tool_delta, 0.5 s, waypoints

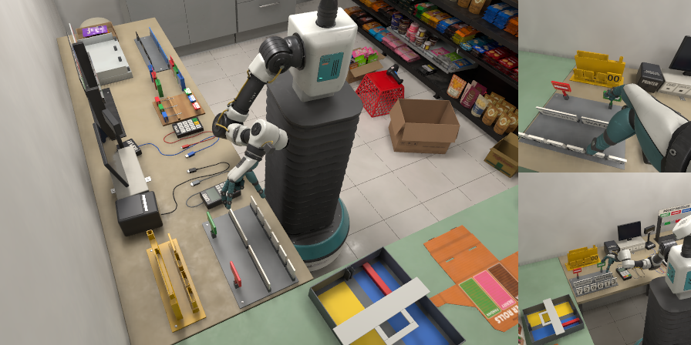R -43 978 737, 18 85 -50, -94 0 -33, 96, tips 15 -12 123, 24 105 124, 6 106 125, -10 40 66, -21 39 59. Base. Camera 1139, 0 75 66, 100 0 0

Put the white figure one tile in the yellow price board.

R489492517499500501476t500518501i500484500m500484500r500500500l500500500 B500500500
